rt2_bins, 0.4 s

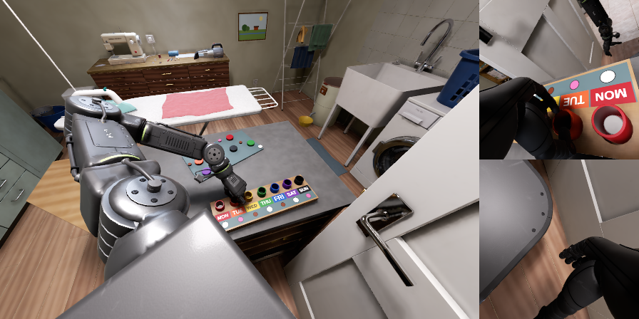R 41 -261 355, -49 -8 -87, 87 -2 -48, 81, tips 13 -10 103, 18 89 104, 3 90 105, -11 90 102, -24 88 86. L 288 293 828, 0 0 -100, -20 98 0, 13, tips 14 -21 90, 15 -56 91, 5 -37 56, -9 -35 50, -18 -34 45. Base. Head 48 47. Camera 104 61 1363, 46 51 -73, 74 -67 0

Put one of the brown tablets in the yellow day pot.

0 128 128 128 128 128 128 0 128 128 128 128 128 128 128 128 128 128 128 128 128 128 128 128 127 133 128 128 128 185 127 134 128 127 120 128 128 128 130 128 129 130 128 128 129 128 128 128 128 128
